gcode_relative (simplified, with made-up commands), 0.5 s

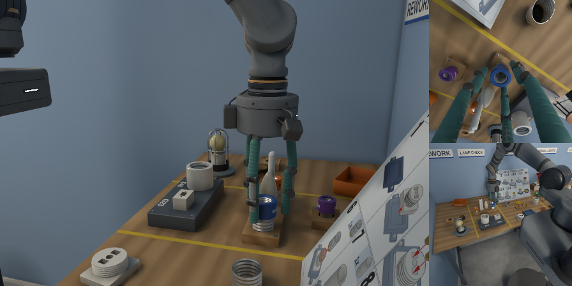R 616 115 58, -1 0 -100, -27 -96 0, 62. Camera 687 -436 326, -27 93 -26, 96 27 -2

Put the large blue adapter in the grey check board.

G91 G1 X0.2 Y-0.1 Z-0.4 A0.0 B0.0 C0.0 S42.6
